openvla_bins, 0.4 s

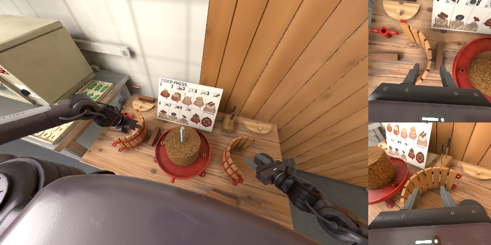R 321 166 572, -27 -32 91, 95 -26 19, 50. L -268 18 663, 12 20 97, 96 23 -17, 50. Base. Camera 1472, 0 -58 -81

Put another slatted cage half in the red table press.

117 109 139 99 163 168 115 128 128 128 128 128 128 115 128 128 128
